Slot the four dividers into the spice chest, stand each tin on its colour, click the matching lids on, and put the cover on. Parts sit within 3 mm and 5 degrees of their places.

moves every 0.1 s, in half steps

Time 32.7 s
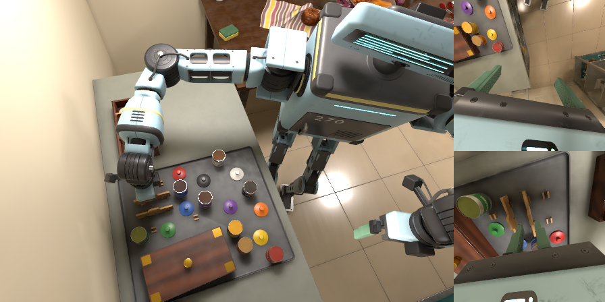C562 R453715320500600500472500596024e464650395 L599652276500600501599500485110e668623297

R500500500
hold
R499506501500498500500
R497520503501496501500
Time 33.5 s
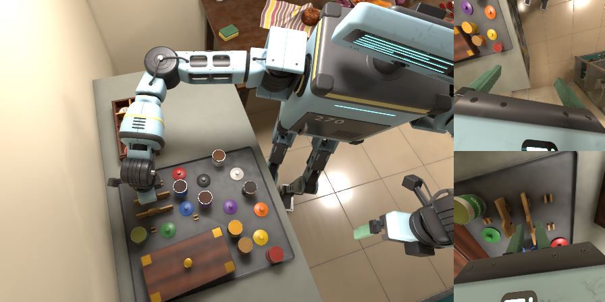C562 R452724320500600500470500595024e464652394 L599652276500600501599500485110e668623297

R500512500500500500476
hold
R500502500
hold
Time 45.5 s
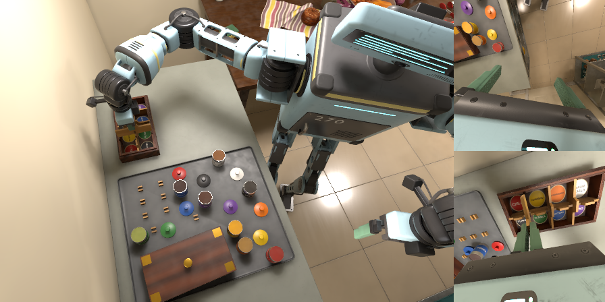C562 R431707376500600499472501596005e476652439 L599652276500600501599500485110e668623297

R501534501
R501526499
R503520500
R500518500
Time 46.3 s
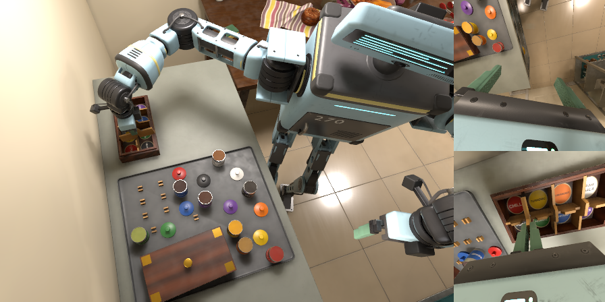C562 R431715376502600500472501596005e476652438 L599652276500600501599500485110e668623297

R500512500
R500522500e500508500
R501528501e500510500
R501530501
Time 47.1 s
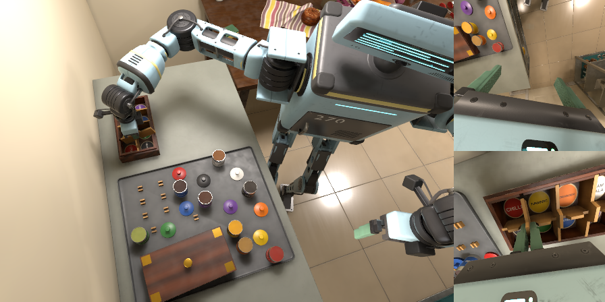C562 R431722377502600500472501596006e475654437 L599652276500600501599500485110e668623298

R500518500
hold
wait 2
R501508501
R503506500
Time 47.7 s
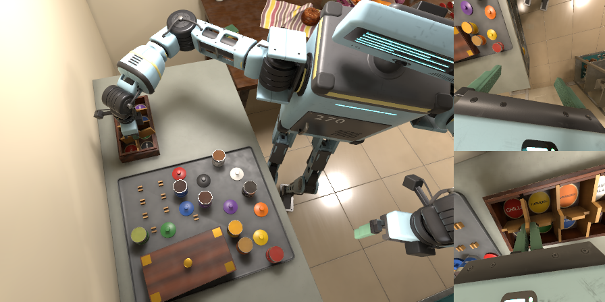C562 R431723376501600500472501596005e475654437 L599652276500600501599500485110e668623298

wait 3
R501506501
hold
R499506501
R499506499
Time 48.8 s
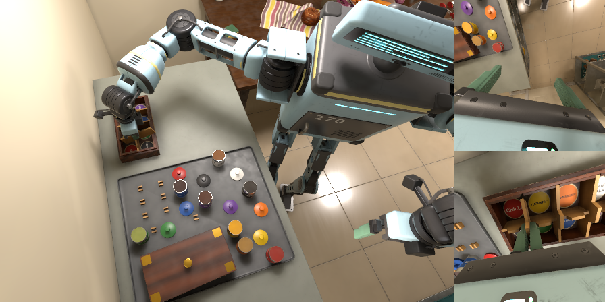C562 R431723376502600500472501596005e475653437 L599652276500600501599500485110e668623298

hold
R501498501
R501492501
R500502500
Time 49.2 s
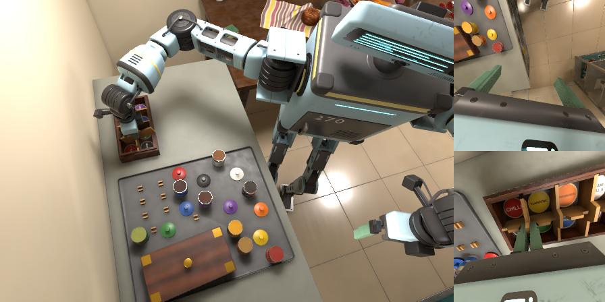C562 R431722377502600500473501596005e475653438 L599652276500600501599500485110e668623298

R501514499
R501514499
hold
hold
hold
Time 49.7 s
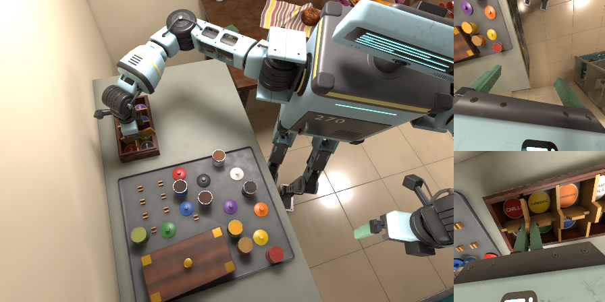C562 R431723377502600500472501596005e475653437 L599652276500600501599500485110e668623298

R500480500e504504507
R500446500e504504507
R500424500e503496506
R501428501e502490504
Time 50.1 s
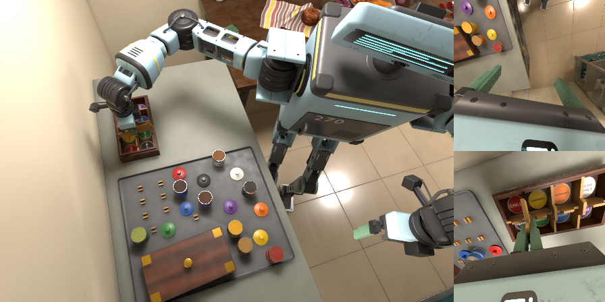C562 R431711376502600499472501596005e476653438 L599652276500600501599500485110e668623297

R500452500e499494499
hold
hold
hold
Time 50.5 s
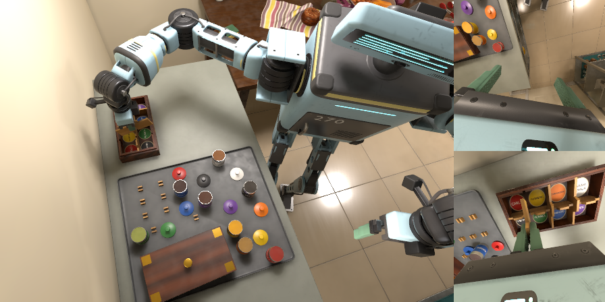C562 R431708376502600500472501596005e476653438 L599652276500600501599500485110e668623298

hold
hold
R501518501501500499500
R503536503503498497500
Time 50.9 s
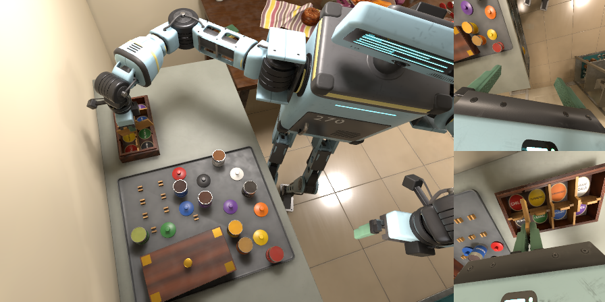C562 R431710377503600500472500596005e476652438 L599652276500600501599500485110e668623298

R503536503
R501526501
R501520501
R500518500
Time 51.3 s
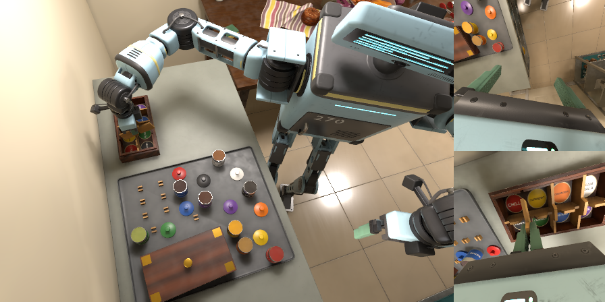C562 R432716377503600501472500596005e476652438 L599652276500600501599500485110e668623298

R500512500
hold
hold
hold
R500510500
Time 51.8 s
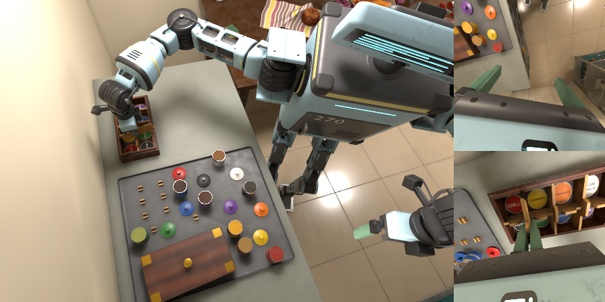C562 R432717377503600501472500596005e476652438 L599652276500600501599500485110e668623298

R500520500e501506501
R500522500e498510496
R500522500
R500524500
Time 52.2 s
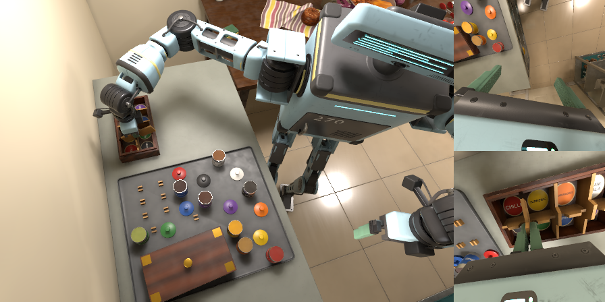C562 R432721377503600501472500596005e475654437 L599652276500600501599500485110e668624297

R500522500
R500520500
R501522501
R500522500
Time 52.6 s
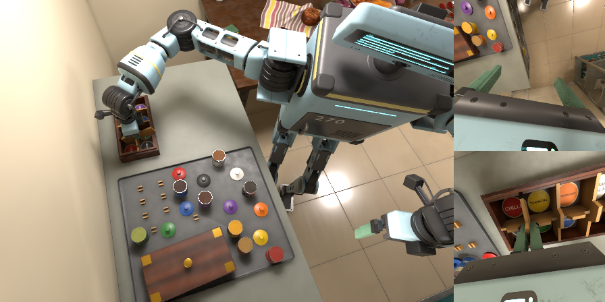C562 R432724377503600501472500596006e475654437 L599652276500600501599500485110e668623297

hold
hold
hold
R500510500
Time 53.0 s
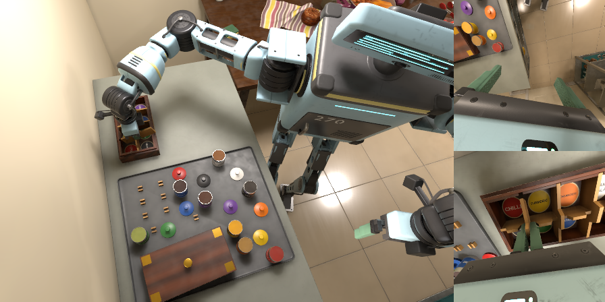C562 R432724377503600500472500596006e475654437 L599652276500600501599500485110e668623297

R500506500
R503506500
hold
R501506501
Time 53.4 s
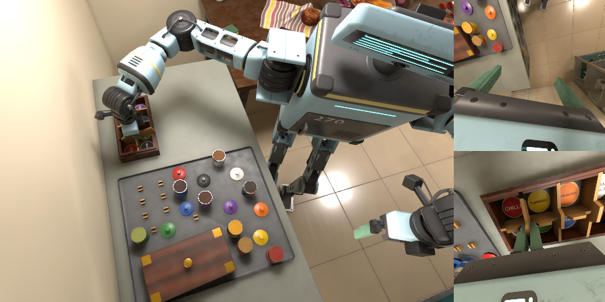C562 R432724377503600501472500596006e475654437 L599652276500600501599500485110e668623297

hold
R499506501
R497506500
hold
R499506499
R500506500
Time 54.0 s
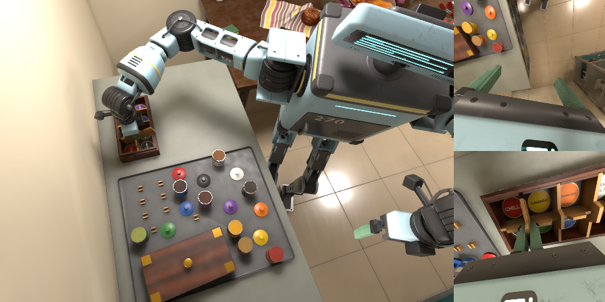C562 R432724377503600501472500596006e475653437 L599652276500600501599500485110e668623297

hold
hold
R500498500
R500494500
R500504500
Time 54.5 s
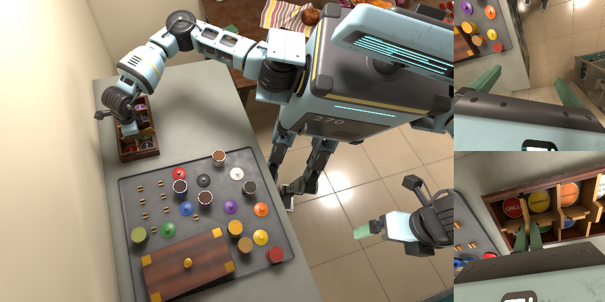C562 R432723377503600501472500596006e475653437 L599652276500600501599500485110e668623297

R501516501
R501514501
hold
hold
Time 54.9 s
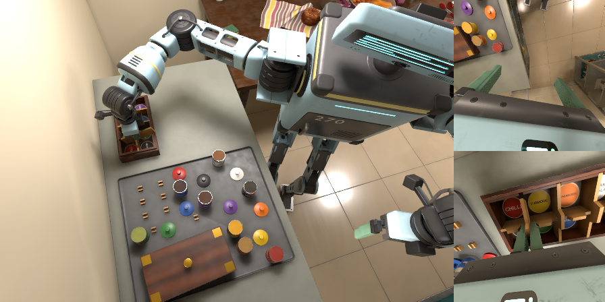C562 R432724377502600500472500596006e475653437 L599652276500600501599500485110e668623297

hold
R501482501e503504506
R501448501e503504506
R499424499
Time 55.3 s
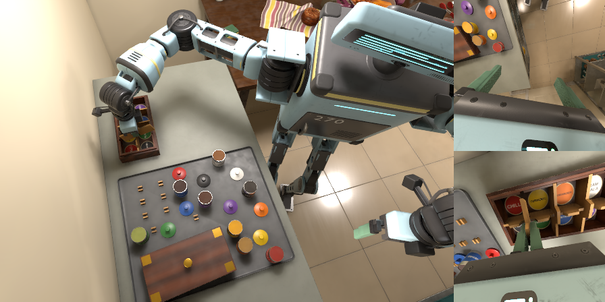C562 R432717377503600501472500596006e476654438 L598652276500600501599500485110e668623298

R500428500
R500454500
R500486500
hold
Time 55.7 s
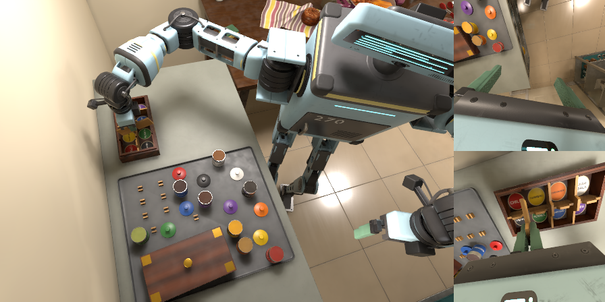C562 R432709377503600501472500596006e476652438 L599652276500600501599500485110e668623297

hold
hold
R500516500
R500532500
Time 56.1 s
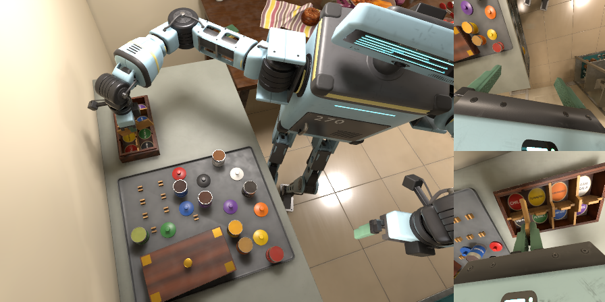C562 R432711377503600501472500596006e476652438 L599652276500600501599500485110e668623297

R501532501499502499500
R500524500
R500520500e500510500
R500520500
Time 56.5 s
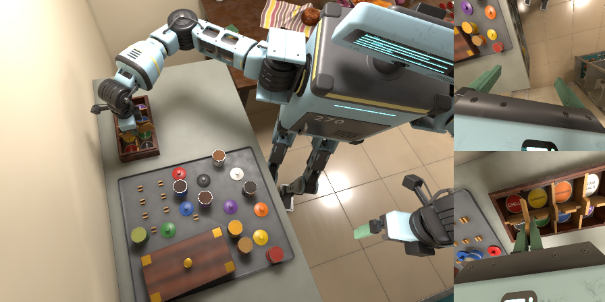C562 R432716377504600500472501596006e476653438 L599651276500600501599500485110e668623297

R500512500
hold
hold
R500510500
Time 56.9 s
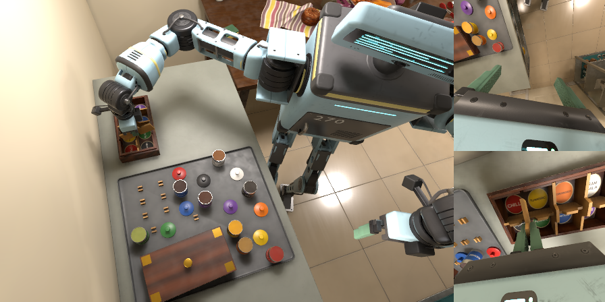C562 R432718377504600500472501596006e476653438 L599652276500600501599500485110e668623298

R500520500
R500524500
R500522500
R500522500
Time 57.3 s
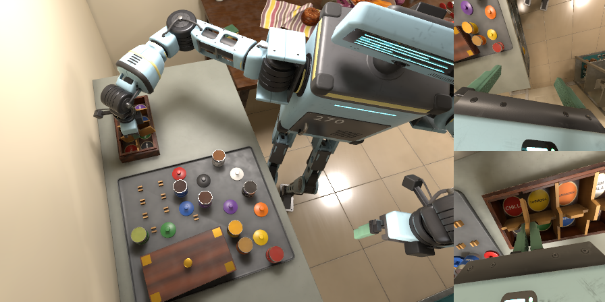C562 R432723377504600500473501596006e475653437 L599652276500600501599500485110e668623298

R500524500
R500520500
R501520501
hold
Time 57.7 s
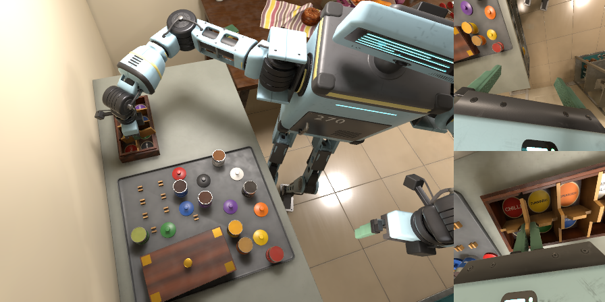C562 R432724377503600500473501596006e475653437 L599652276500600501599500485110e668623298

hold
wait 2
R501514501
R501508501
R501506499
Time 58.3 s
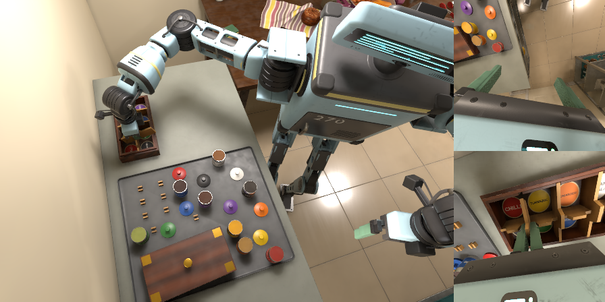C562 R432724377503600500473501596006e475653437 L599652276500600501599500485110e668623297

R503506500
hold
R501506501e500506500
R499506501e501508501
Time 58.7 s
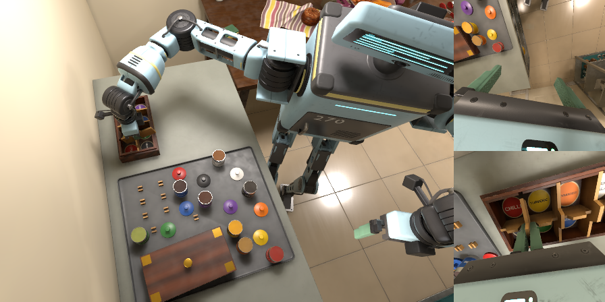C562 R432724377503600500472501596006e475654437 L599652276500600501599500485110e668623298

hold
R499506499
hold
R500506500
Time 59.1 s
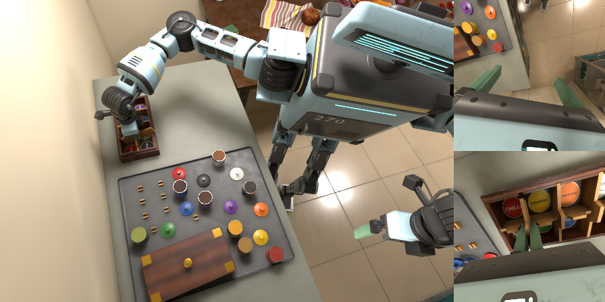C562 R432724377503600500473501596006e475654437 L599652276500600501599500485110e668623298

R501506501
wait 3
R501502501
R501500501
R500508500
